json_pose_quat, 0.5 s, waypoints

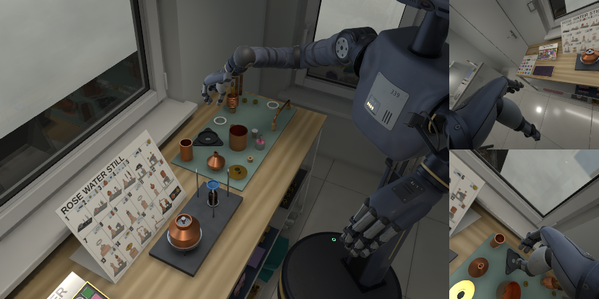R 456 -450 292, 0 0 -100, 75 -67 0, 19, tips 15 30 124, 24 64 125, 6 64 125, -10 40 66, -21 39 60. L 410 351 521, 0 0 -100, -100 0 0, 96, tips 15 12 123, 21 -106 124, 4 -106 125, -13 -107 122, -28 -104 102. Base. Camera 810 645 1077, -26 -70 -66, -94 33 2
{"right": {"position": [0.456, -0.450, 0.292], "rotation": [0.001, -0.913, -0.409, 0.000], "gripper": 0.019, "thumb": [0.015, 0.030, 0.124], "index": [0.024, 0.064, 0.125], "middle": [0.006, 0.064, 0.125], "ring": [-0.010, 0.040, 0.066], "little": [-0.021, 0.039, 0.060]}, "left": {"position": [0.410, 0.351, 0.521], "rotation": [0.002, 0.708, -0.706, 0.000], "gripper": 0.096, "thumb": [0.015, 0.012, 0.123], "index": [0.021, -0.106, 0.124], "middle": [0.004, -0.106, 0.125], "ring": [-0.013, -0.107, 0.122], "little": [-0.028, -0.104, 0.102]}, "base": [0.000, 0.000, 0.000]}

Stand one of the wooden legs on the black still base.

{"right": {"position": [0.358, -0.612, 0.263], "rotation": [0.001, -0.978, -0.208, 0.000], "thumb": [0.015, 0.030, 0.125], "ring": [-0.010, 0.041, 0.065]}}
